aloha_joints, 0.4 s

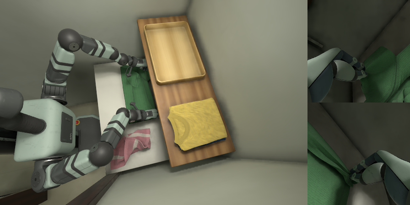R joints 121 -7 52 87 51 24 1, 606 50 38, 34 2 -94, 94 7 34, 0, tips 12 30 105, 19 39 105, 3 40 105, -10 38 102. L joints 149 20 -16 107 -12 17 -22, 591 360 78, 34 3 -94, -94 -6 -34, 0, tips 11 -31 106, 19 -39 105, 2 -39 106, -11 -38 102. Torso joints 531. Base. Camera 473 -165 965, 14 30 -94, 98 -14 10
[2.597, 0.347, -0.273, 1.876, -0.212, 0.294, -0.383, 0.00, 0.011, -0.031, 0.106, 0.019, -0.039, 0.105, 0.002, -0.039, 0.106, -0.011, -0.038, 0.102, 2.111, -0.124, 0.911, 1.514, 0.885, 0.427, 0.020, 0.00, 0.012, 0.030, 0.105, 0.019, 0.039, 0.105, 0.003, 0.040, 0.105, -0.010, 0.038, 0.102, 0.531, 0.000, 0.000, 0.000]

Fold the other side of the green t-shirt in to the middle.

[2.669, 0.356, -0.317, 2.002, -0.235, 0.347, -0.431, 0.00, 0.015, -0.054, 0.097, 0.016, -0.029, 0.099, 0.004, -0.033, 0.102, -0.011, -0.038, 0.102, 2.124, -0.119, 0.920, 1.556, 0.906, 0.440, 0.051, 0.00, 0.015, 0.051, 0.097, 0.016, 0.029, 0.099, 0.004, 0.034, 0.102, -0.010, 0.039, 0.102, 0.531, 0.000, 0.000, 0.000]
